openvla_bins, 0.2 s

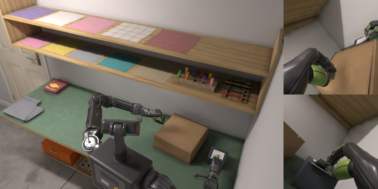R 498 437 1615, 40 -3 92, 22 -97 -13, 0, tips 15 42 123, 24 54 125, 7 54 125, -10 43 56, -22 42 51. L 148 204 1743, 52 69 49, -85 44 28, 0, tips 13 -42 123, 21 -50 125, 5 -50 125, -12 -51 122, -28 -53 109. Base. Camera 1384, 0 -82 -58

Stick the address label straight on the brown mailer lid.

128 125 127 127 127 129 0 128 128 128 128 128 128 128 128 128 128 128 128 128 128 128 128 128 128 128 128 128 0 128 128 128 128 128 128 128 128 128 128 128 128 128 128 128 128 128 128
